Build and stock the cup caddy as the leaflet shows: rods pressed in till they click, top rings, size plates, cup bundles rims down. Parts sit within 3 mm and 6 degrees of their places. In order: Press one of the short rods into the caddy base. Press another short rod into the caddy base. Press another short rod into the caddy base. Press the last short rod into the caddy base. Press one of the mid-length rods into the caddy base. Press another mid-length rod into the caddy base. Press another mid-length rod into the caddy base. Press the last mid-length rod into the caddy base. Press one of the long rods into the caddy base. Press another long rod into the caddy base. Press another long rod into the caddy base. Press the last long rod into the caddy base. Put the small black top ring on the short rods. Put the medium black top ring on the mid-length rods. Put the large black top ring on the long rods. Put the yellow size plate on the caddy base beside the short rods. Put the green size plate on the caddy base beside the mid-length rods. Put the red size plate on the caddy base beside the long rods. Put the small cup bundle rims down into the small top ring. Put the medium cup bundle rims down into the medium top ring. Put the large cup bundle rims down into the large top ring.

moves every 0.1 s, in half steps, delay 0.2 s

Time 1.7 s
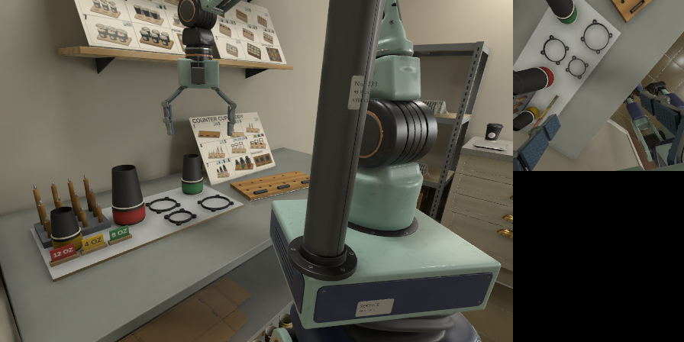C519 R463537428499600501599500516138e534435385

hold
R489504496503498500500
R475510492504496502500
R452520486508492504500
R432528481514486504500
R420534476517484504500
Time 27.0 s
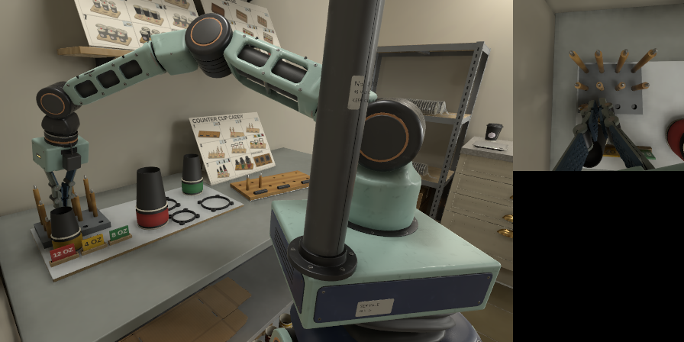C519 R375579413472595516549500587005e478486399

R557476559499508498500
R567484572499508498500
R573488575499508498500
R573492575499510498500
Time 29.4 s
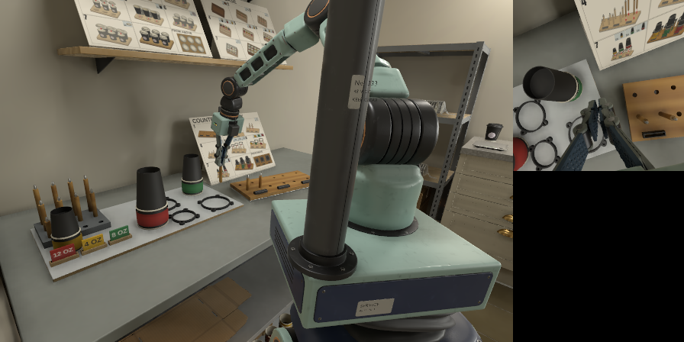C519 R472576501480595524578500562005e542467432

R581514563502508499500
R580514561503508500500
R570512556501508502500e538530518
R554510543500506500500
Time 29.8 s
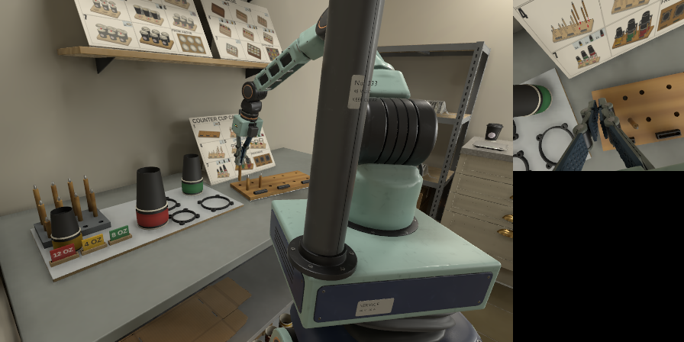C519 R489579515482595526582500558005e550472436

R534506529500504500500
R516502513502502499500
hold
hold
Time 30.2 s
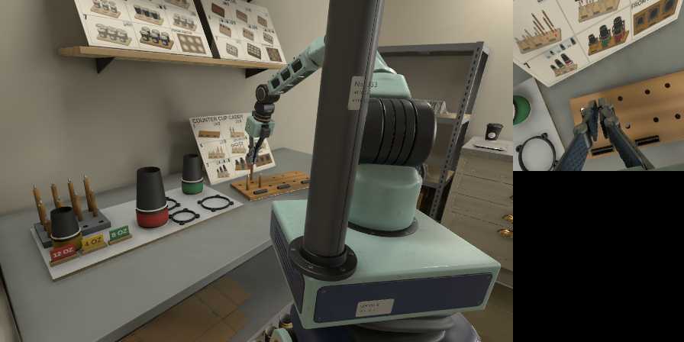C519 R498580522483595526584500555005e555476438

hold
R500512500
R500526500502500499500
R500530500
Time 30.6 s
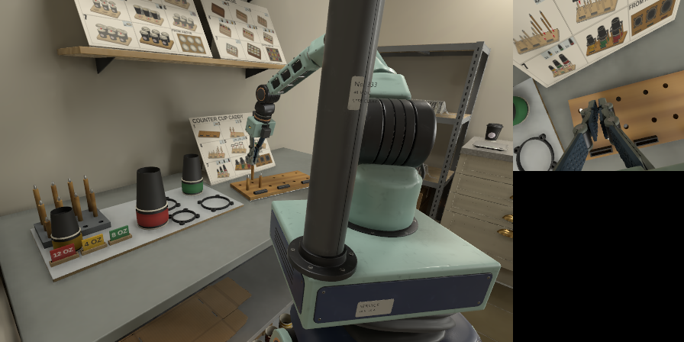C519 R498581522483595527584499555005e554476438

R499526498
R500526500
R500528500
R502526499
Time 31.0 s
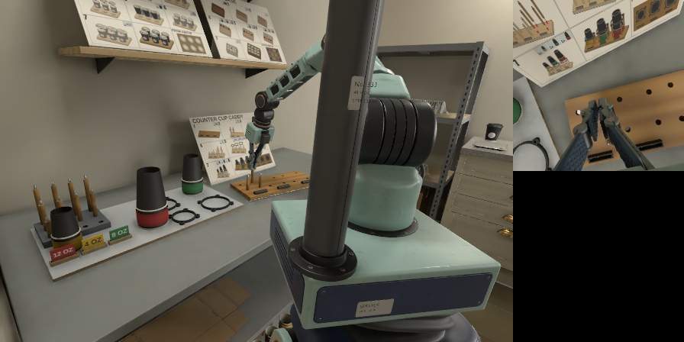C519 R497587522484595528584498555005e553478440

hold
R502512499
R502496499
R502492499
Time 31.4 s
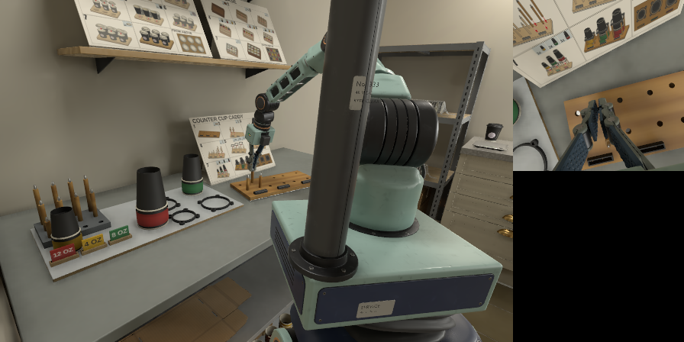C519 R497587522483595528584498555005e553478440

hold
hold
R500492500500500500515
hold
hold
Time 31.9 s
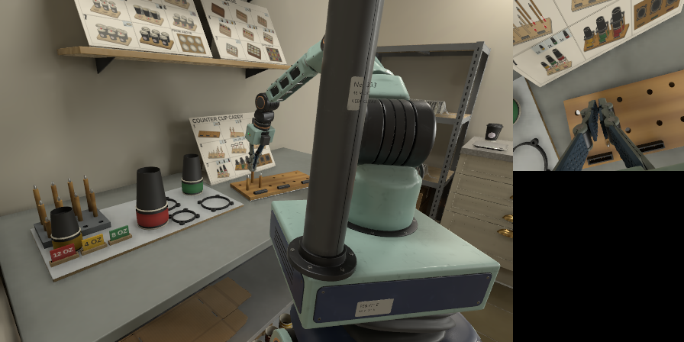C519 R498587522484595527584499555005e553478440

hold
hold
hold
R494490499
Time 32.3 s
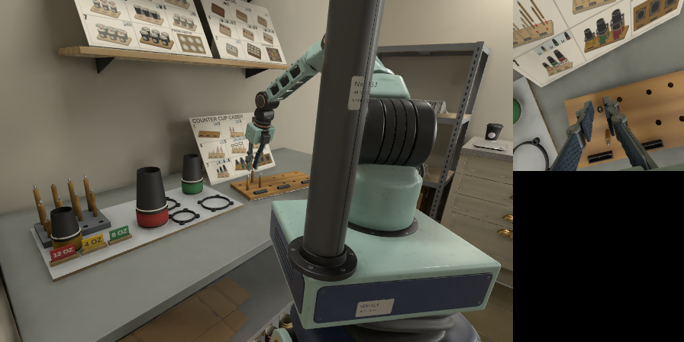C519 R498586522484595527584499555021e553478439

R486472499
R471452490500498500500
R451438478501496502500
R433434467
